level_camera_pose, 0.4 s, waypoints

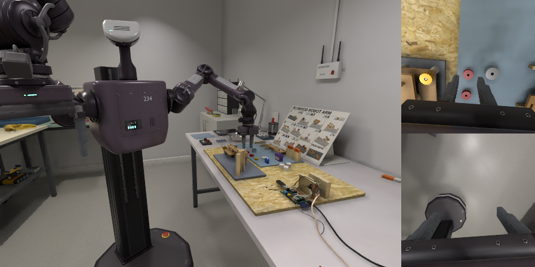R -275 112 321, 0 100 0, -73 0 -68, 110. L 266 347 1102, 0 100 0, 97 0 22, 35. Base. Camera 410, -1 23 97, 100 3 0
R431528330500600500427500432110 L566587525500600500597500522035 B500500500

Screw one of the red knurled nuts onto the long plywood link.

L566594526500600500597500522035
